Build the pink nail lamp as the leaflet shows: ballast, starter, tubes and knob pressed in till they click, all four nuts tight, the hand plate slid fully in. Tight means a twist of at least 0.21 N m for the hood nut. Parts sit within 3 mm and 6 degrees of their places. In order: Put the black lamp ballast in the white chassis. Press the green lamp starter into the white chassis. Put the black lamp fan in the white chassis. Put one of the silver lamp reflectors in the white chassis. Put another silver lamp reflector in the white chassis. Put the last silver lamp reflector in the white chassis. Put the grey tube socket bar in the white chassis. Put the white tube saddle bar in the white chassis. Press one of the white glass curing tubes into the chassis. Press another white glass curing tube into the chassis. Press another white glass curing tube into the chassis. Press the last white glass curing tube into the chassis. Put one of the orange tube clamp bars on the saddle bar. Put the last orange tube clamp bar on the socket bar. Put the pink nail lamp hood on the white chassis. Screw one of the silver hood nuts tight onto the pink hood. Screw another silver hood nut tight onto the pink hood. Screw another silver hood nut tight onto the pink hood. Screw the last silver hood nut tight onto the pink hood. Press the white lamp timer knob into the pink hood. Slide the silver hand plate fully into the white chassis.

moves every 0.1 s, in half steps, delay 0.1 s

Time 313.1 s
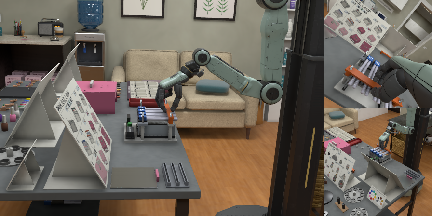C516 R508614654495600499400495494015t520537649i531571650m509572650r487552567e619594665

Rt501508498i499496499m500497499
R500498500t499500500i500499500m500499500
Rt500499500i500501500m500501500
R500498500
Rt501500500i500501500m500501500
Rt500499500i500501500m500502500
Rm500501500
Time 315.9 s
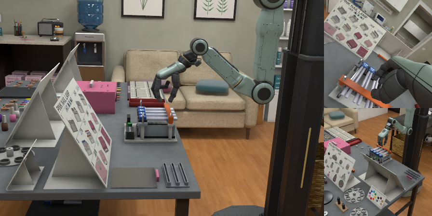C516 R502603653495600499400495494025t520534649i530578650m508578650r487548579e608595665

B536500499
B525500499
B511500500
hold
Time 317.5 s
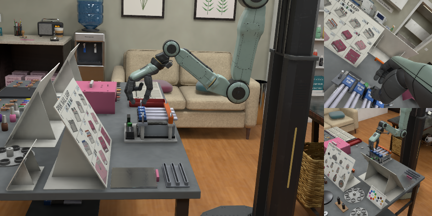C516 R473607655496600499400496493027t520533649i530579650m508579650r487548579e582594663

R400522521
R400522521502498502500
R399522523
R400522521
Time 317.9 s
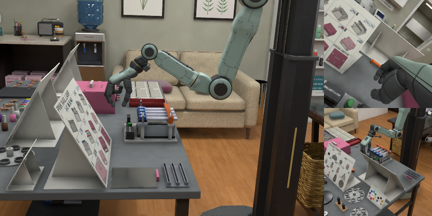C516 R451613660497600499400497491027t520533649i530579650m508579650r487548579e564591664

R398522520500500502500
R400522521500498502500
R402522521
R404522521502500502500
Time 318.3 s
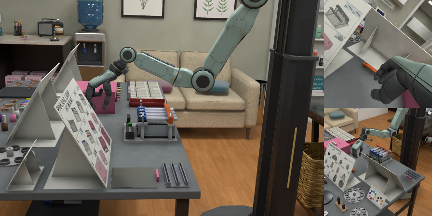C516 R428618664497600499400497490027t520533649i530579650m508579650r487548579e545584666

R412520518
R420518517
R430520513502498504500
R443522511
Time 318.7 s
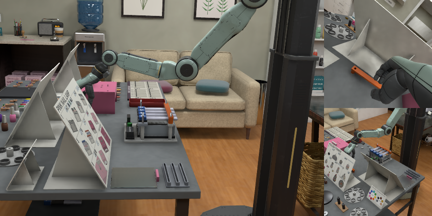C516 R409623668498600499401498490027t520533649i530579650m508579650r487548579e527573669

R461522508
R480518504
R494512501500500502500
hold
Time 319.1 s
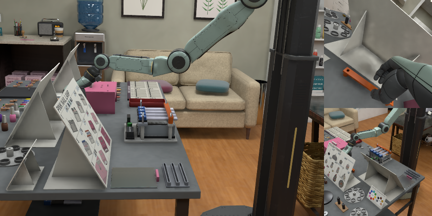C516 R402627670497600500401497489027t520533649i530579650m508579650r487548579e518565670

hold
hold
hold
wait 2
R499508494
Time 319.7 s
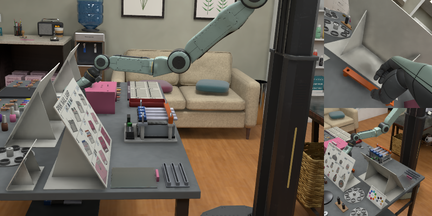C516 R402627670497600500401496489027t520533649i530579650m508579650r487548579e519565670

R497518490
R499526490
R499532492
R500526496
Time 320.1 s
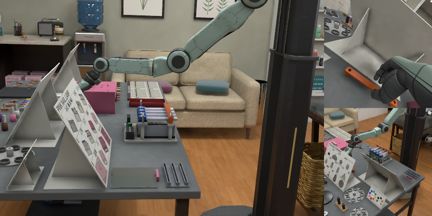C516 R401631668497600500401497489027t520533649i530579650m508579650r487548579e518564669

R500514500
R500506500
hold
R500500500
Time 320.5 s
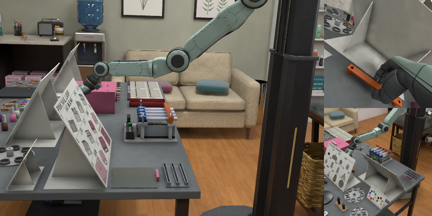C516 R401635668497600500401497489027t520533649i530579650m508579650r487548579e517564669

Rt500503500i500497500m500498500
Rt500506500i500493500m500494500
Rt500506500
Rt500506500i500493500m500494500
Rt500501499i500498499m500494499
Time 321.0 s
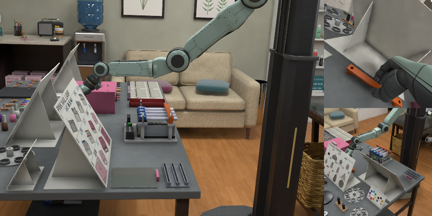C516 R401635668496600500401496489018t520537649i531574651m508575650r487548579e517564669

Rt500506498i500496498m500497498
Rt501512497i499494498m500496498r500500497
Rt501517495i499493498m500496497r500500496
Rm500495498
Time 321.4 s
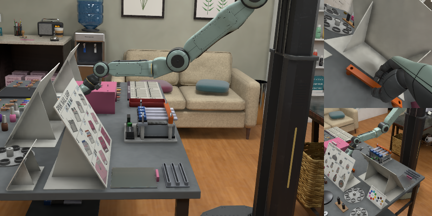C516 R401635668497600500401496489016t520537649i531572650m508573650r487549579e517564669

Ri499492497m499493497r500500497
Ri499491497r500500497
Rr500500497
Rt502515496r500501497
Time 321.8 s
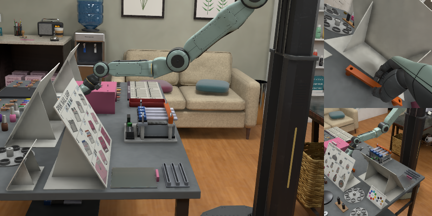C516 R401635668497600500401496489015t519538649i531572650m508573650r487549574e517564669

R500496500r500501497
R502484500
R508472499r500501497
R525466494
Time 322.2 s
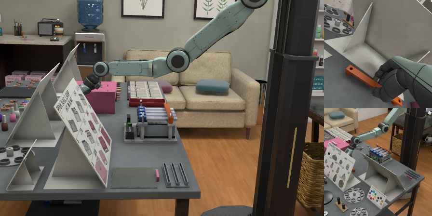C516 R401634668497600500401496489015t519538649i531572650m508573650r487550570e518564669

R541464490
R549464489t503515496r499502499
R557464487
R566464486
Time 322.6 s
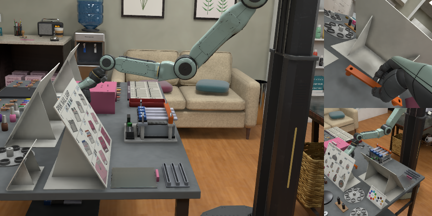C516 R409626666496600500401496490015t519538649i531572650m508573650r486551568e527573668

R572462485
R578460481
R584458480
R590458480
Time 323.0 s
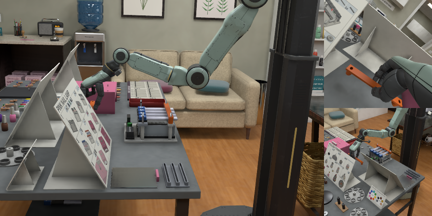C516 R425617663495600500401495490015t520538649i531572650m508573650r486552567e541582666

R596460479
R599462477
R599462477
R599466477
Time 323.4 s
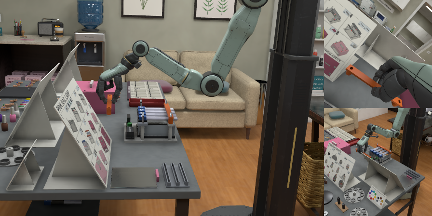C516 R446608658495600500401495490015t520538649i531572650m508573650r486552567e556589664

R598470479
R592474479
R584478480
R570488485
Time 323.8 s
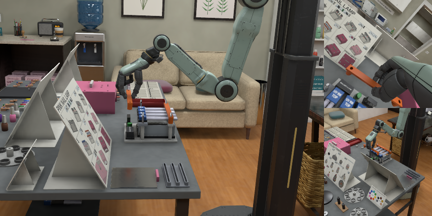C516 R468600653495600500401495490015t520538649i531572650m508572650r486552567e571593663

R551500489
R527510492
R510514497500502498500
R502510498
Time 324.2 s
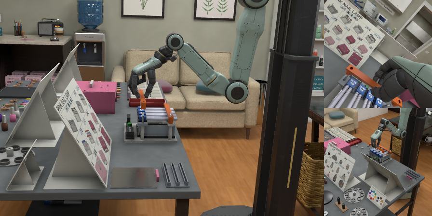C516 R480600651496600500401496490015t520538649i531572650m508572650r486552567e581594663

R500504500
hold
R500500500
hold
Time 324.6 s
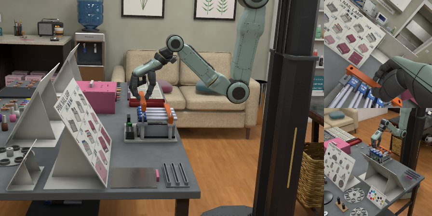C516 R480601651496600500401496490015t520538649i531572650m508572650r486552567e582594663

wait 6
R500502500
R498506500498502498500
R498508500
R500506500
R502506500
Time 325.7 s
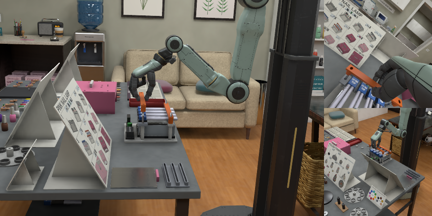C516 R480602651497600499400497491015t520538649i531572650m508572650r486552567e582594663

R500504500
R500504500
R500504500
R500504500
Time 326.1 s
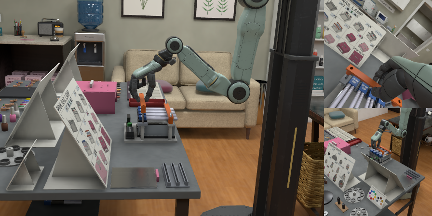C516 R480603651497600499400497491015t520538649i531572650m508572650r486552567e582594663

hold
hold
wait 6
R500504500
R500510500
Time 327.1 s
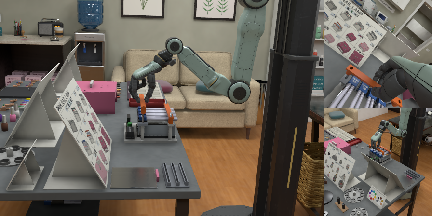C516 R480604651497600499400497491015t520538649i531572650m508572650r486552567e583594663

R500510500
R500508500502500502500
R500506500
R500504500500500500500
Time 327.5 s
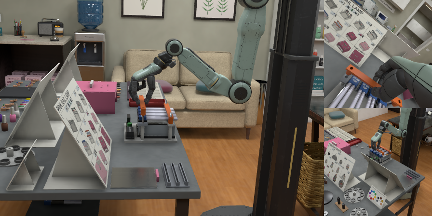C516 R480606651497600500400497491015t520538649i531572650m508572650r486552567e584594663

hold
R500502498
hold
R502502500
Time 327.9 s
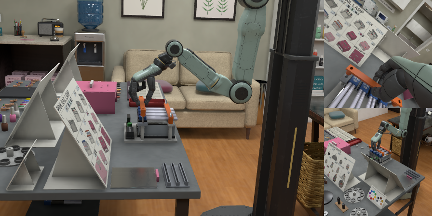C516 R480607650497600500400497491015t520538649i531572650m508572650r486552567e585594663

R500502502i497491497m500494498
R500504502
hold
R500502500
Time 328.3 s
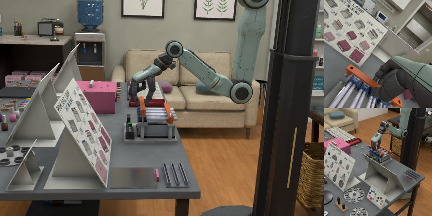C516 R480607651497600500400497491015t520538649i530572650m508573650r486552567e585594663

R500502500
hold
hold
hold
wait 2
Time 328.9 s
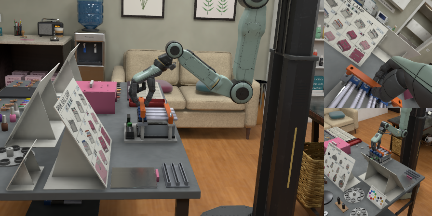C516 R480608651497600500400497491015t520538649i530572650m508573650r486552567e586594663

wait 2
R500510498
R500520498
R500524500
R500522500
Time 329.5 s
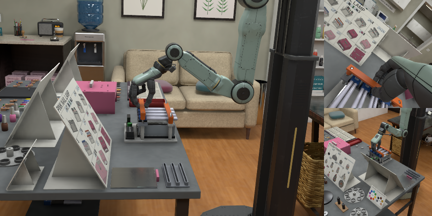C516 R480611650497600500400497491015t520538649i530572650m508572650r486552567e587595663

R502518500
R502512500
R500506500
hold
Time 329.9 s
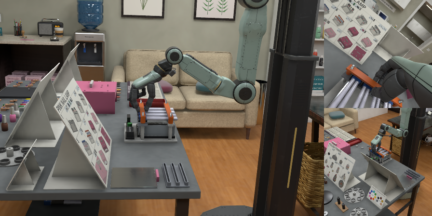C516 R480614650497600500400497491015t520538649i530572650m508572650r486552567e589595663

R500502500500498500500
Ri499492498
hold
hold
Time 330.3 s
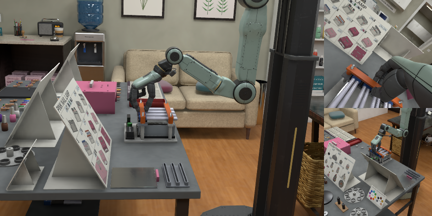C516 R480614651496600500401496490015t520538649i530572650m508572650r486552567e589595663

Rt501508498i500496499m500497499
R500500500t500499500i500500499m500499500
Ri500501500m500501500
R500500500
Rt500500499i500501500m500502500
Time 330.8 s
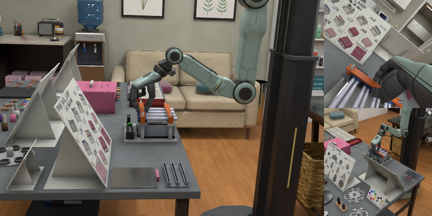C516 R480614651497600500401497490017t520536649i530573650m508573650r486552567e589595663

Rt500499500i499501500
Rt500498500i499503500m500502500
Ri500502500
Rt500498500i501504500m500503500r500498504
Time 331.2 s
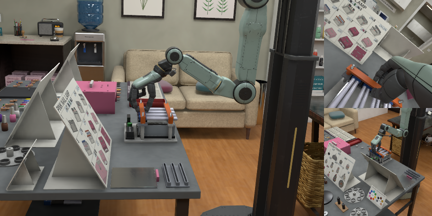C516 R480614651497600500401497490020t520535649i529575650m508575650r486552567e589595663

Rt500499500i501502500r500499506
Rr500499506
Rr501499506
R500494500r501498505
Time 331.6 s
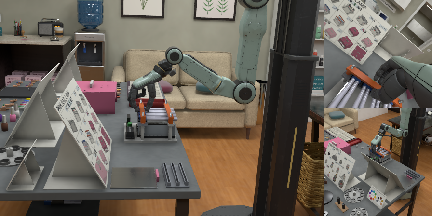C516 R480614651497600500401497490025t519534649i530578650m508578650r486551574e589595663

R500482500r501498505
R500470500r500499503
R500460500
R500462500
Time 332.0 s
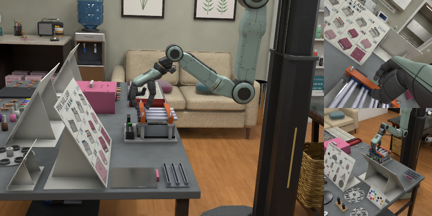C516 R480610651496600500401496490025t519534649i530578650m508578650r487548579e587595663

R500474500
R500486500
hold
hold
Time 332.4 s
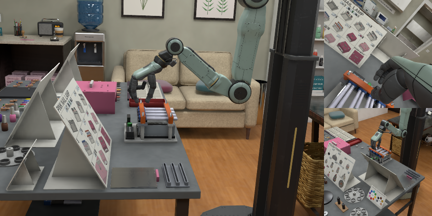C516 R480604651496600500401496490025t519534649i530578650m508578650r487548580e584594663

R500500500
hold
B504500500
B514500500
B524500500
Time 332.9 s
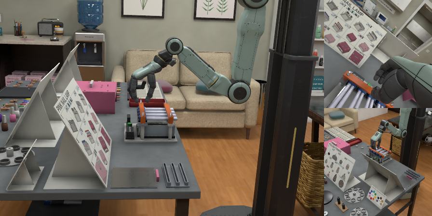C516 R479604650496600500401496490025t519534649i530578650m508578650r487548580e583594663

B526500501
B517500501
hold
hold
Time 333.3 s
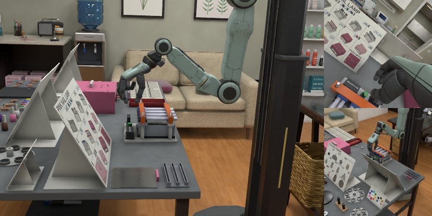C516 R468605649497600500401497490025t519534649i530578650m508578650r487549580e573594662

hold
hold
hold
hold
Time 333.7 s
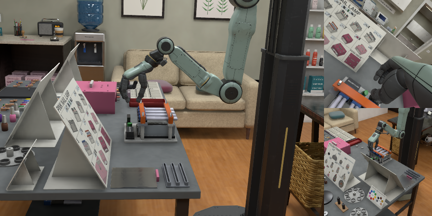C516 R470604649497600500401497490025t519534649i530578650m508578650r487548580e574594662

hold
hold
hold
hold
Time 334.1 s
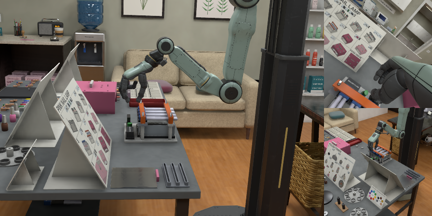C516 R470604649497600500401497490025t519534649i530578650m508578650r487548580e573594662

R491500513m500501500
R483498531
R469496555
R452496576
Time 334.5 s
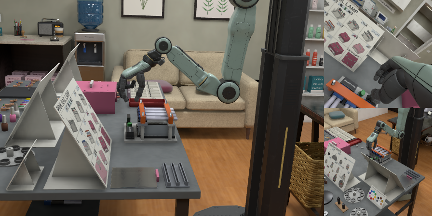C516 R467604654497600500401497490025t519534649i530578650m508579650r487548580e572594662

R445496587
R445496593
R445494593
R445494593
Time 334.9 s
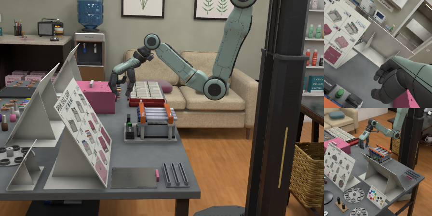C516 R455603674497600499401497490025t519534649i530578650m508579650r487548580e559592666

R445494593502502502500
R445496593
R443496593
R443494593
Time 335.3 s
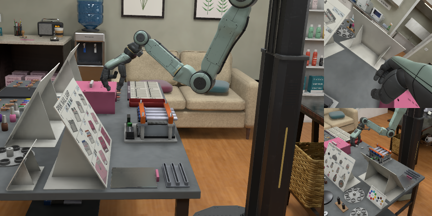C516 R442602695497600499401497490026t519534649i530578650m508579650r487548580e546588675

R445494591
R445494591
R443494593
R443494591
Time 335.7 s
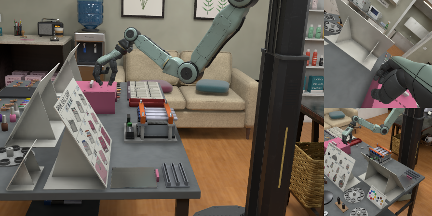C516 R430601716497600499401497490026t519534649i530578650m508579650r487548580e533580686

R443494591502502504500
R445496589
R450496584
R452496576
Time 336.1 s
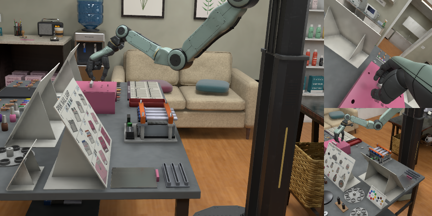C516 R416600739496600499400496491026t519534649i530578650m508579650r487548580e518564702

R458502562
R467508553
R476512536
R486512517
